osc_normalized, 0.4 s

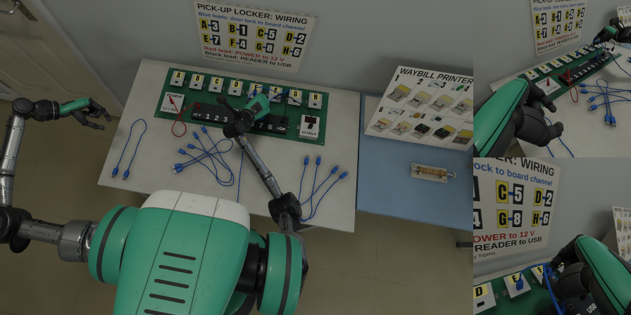R 649 -70 151, 62 7 -78, 57 -72 39, 2, tips 16 35 124, 15 60 126, 7 45 62, -10 43 56, -22 42 51. L 424 431 215, -19 -58 -80, -92 38 -5, 9, tips 15 -29 124, 15 -64 126, 7 -43 74, -10 -40 66, -21 -39 59. Base. Camera 98 -89 1061, 31 6 -95, 17 -98 0

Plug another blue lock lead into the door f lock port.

[0.279, -0.107, -0.063, 0.373, -0.071, -0.636, 1.00, -0.010, 0.001, -0.006, 0.000, -0.014, -0.012, 0.000, 0.000, 0.000, 0.000, 0.000, 0.000, 0.000, 0.000, 0.000, 0.000, 0.000, 0.000, 0.000, 0.000, 0.000, 0.80, 0.000, 0.000, 0.000, 0.000, 0.000, 0.000, 0.000, 0.000, 0.000, 0.000, 0.000, 0.000, 0.000, 0.000, 0.000, 0.000, 0.000, 0.000]
